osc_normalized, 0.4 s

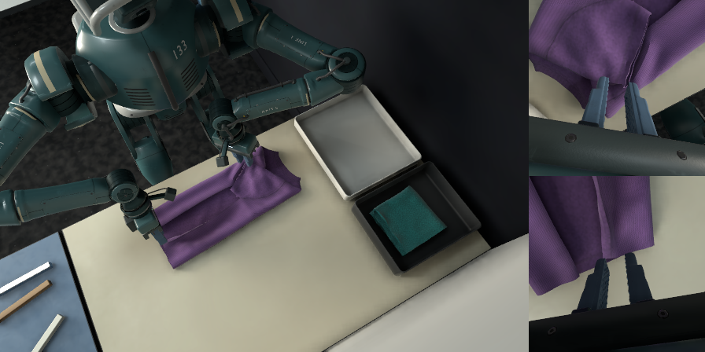R 377 -184 820, 37 2 -93, 93 6 37, 20. L 293 111 834, 17 12 -98, -80 -56 -21, 21. Base. Camera 747 -44 1807, -36 17 -92, 47 88 -2

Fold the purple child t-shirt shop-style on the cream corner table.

[-0.108, 0.130, 0.112, -0.007, 0.253, -0.023, 0.68, -0.057, 0.094, 0.110, -0.130, 0.186, 0.325, 0.68, 0.000, 0.000, 0.000]
